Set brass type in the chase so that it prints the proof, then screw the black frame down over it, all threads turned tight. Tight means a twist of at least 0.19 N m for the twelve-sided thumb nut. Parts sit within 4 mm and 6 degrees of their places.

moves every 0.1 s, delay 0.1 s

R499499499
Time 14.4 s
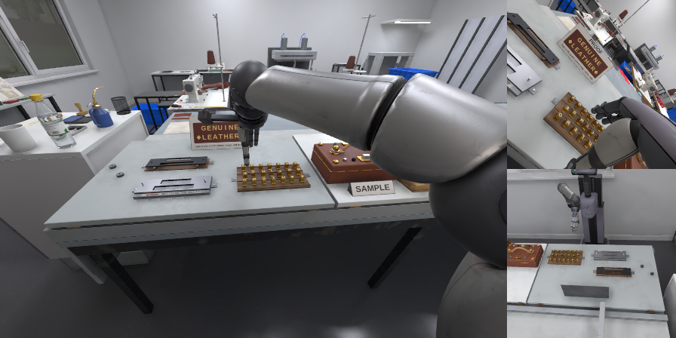C535 R497559350500600500500500600081t513490603i518589604m503590605r489590602e545522268

Rm500499500
Ri498500500m500484499r500491501
Ri496500500m500463488r500464495
Ri496500500m501452468r502446473
R500500500i497500500m502463463r502455456
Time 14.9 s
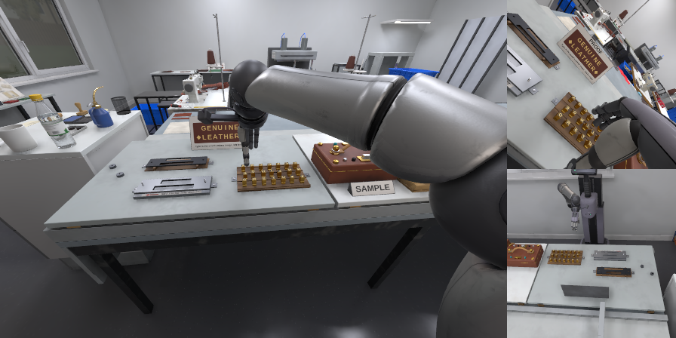C535 R497559350500600500500500600069t513490603i514589604m504554594r489555597e545522268

Rm502483472r502478459
hold
Rm500498494
Rt500501500m500500496r500501497
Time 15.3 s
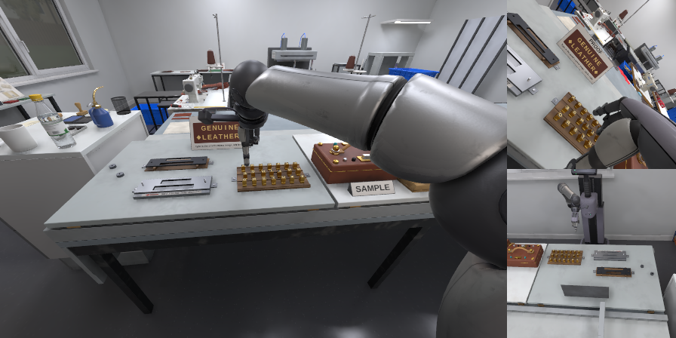C535 R497559350500600500500500600061t513489603i513589604m505537566r491533557e545522268

Rt500509501i500492501
Rt500513501i500489501
Rt500515501i500487501m500500499
Rt500513500i500487500
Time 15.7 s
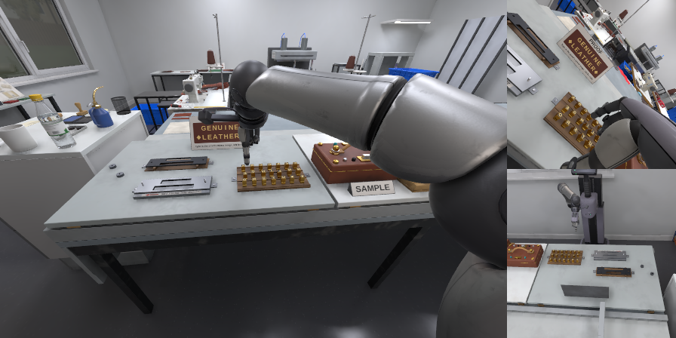C535 R497559350500600500500500600044t513501605i513578605m505537563r491534555e545522268

Rt500513500i500487500
Rt500512500i500488500
Rt500505500i500496500
Rt501514498i501487498m500500498r500500499
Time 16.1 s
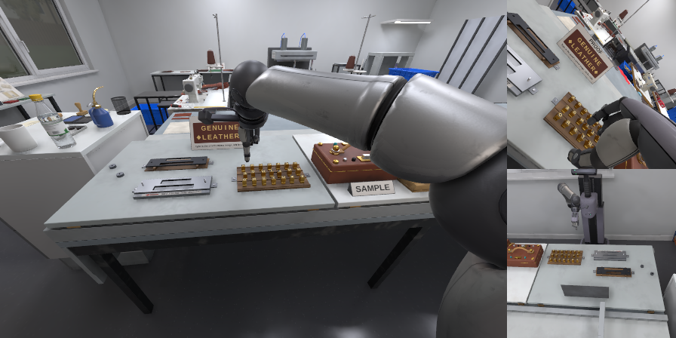C535 R497559350500600500500500600023t513515605i513564605m505537562r491534555e545522268

Rt500502500i500497500m500499500r500499500
Rt500501500i500497500m500500501
R499499499t501511497i501488497m500500499r500500499
Rt499499500i499501500m500501500r500500501
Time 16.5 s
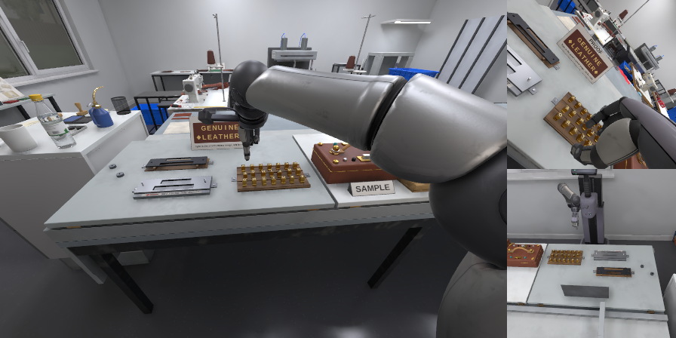C535 R497559350500600500500500600014t513520604i514558605m505536562r491534555e545522268

hold
R499499499m500500501r500500501
R499499499t500496501
hold
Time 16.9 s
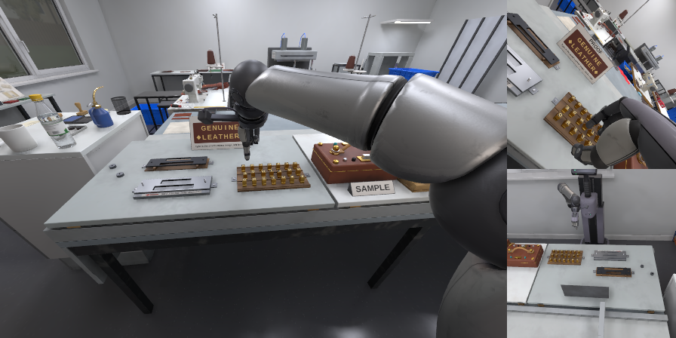C535 R497558350500600500500500600019t513517605i513560605m505537562r491534556e545522268

hold
R499499499
R499497499
R499492499e500493500
R499486499e500486500
R499480500e501479500
R500474500e500475500
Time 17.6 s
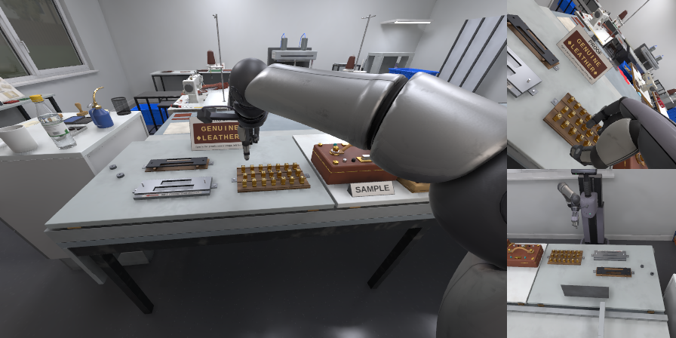C535 R497558350500600500500500600019t513517605i513560605m505537562r491534556e544521268

R500469500e500473500
R500467499e499472500
R499468499e499472500
R499469499e499472500
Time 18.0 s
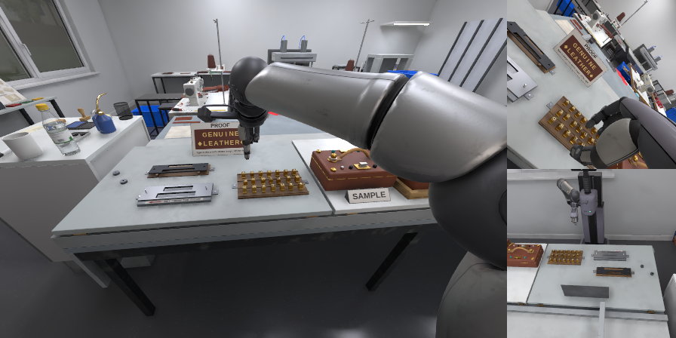C535 R497557350500600500500500600019t513517605i513560605m505537562r491534556e544521268

R499472499e500472500
R499472499e500472500
R499472500e500472500
R499470500e500472500
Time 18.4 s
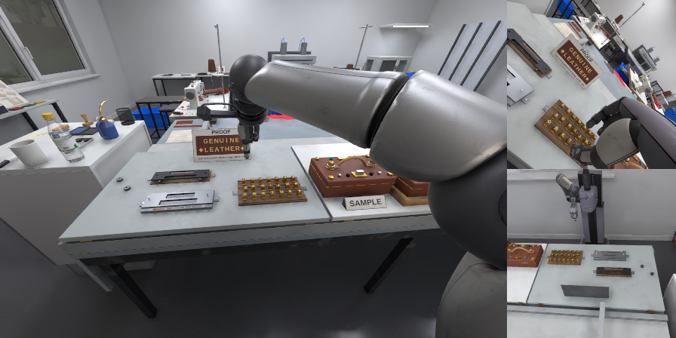C535 R497557350500600500500500600019t513517605i513560605m505537562r491534556e544521268

R499471500e500472500
R499471499e500472500
R499472499e500472500
R500472499e500472500
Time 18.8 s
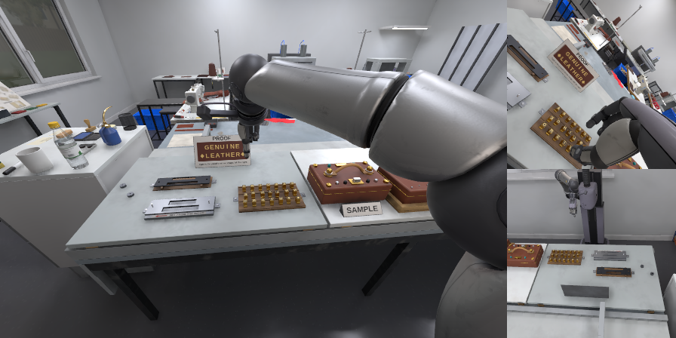C535 R497557350500600500500500600019t513517605i513560605m505537562r491534556e544522268

R500473499e501472500
R500472499e501472500
R499472499e500472500
R499472500e500472500
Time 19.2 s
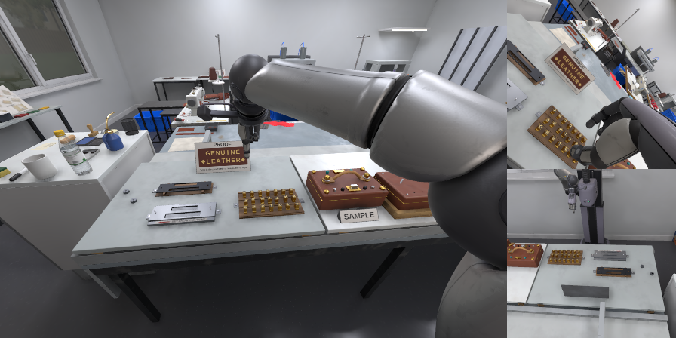C535 R497557350500600500500500600019t513517605i513560605m505537562r491534556e544521268

R499472500e500472500
R499472500e500472500
R499471499e500472500
R499471499e500472500
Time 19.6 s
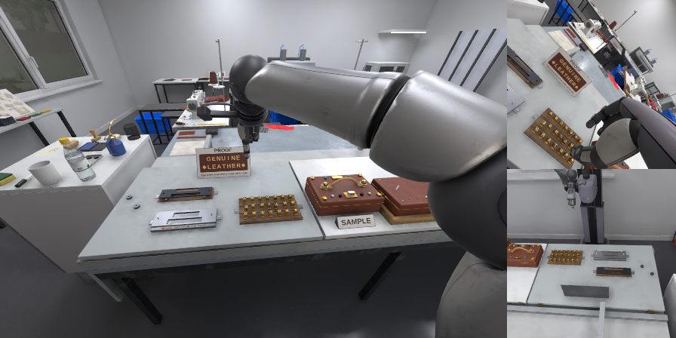C535 R497557350500600500500500600019t513517605i513560605m505537562r491534556e544521268

R499472499e500472500
R499474499e501472500
R500479499e502473500
R500485499e501480500
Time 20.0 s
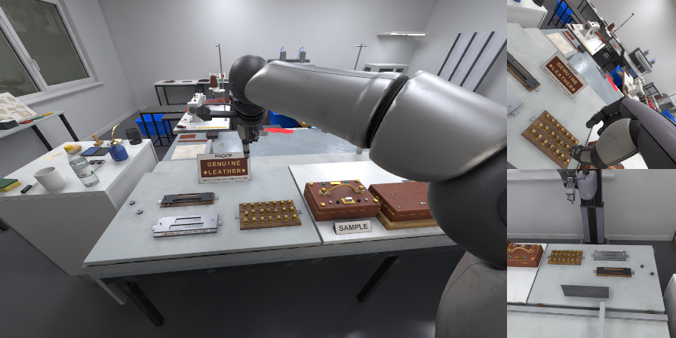C535 R497557350500600500500500600019t513517605i513560605m505537562r491534556e544521268

hold
hold
hold
hold
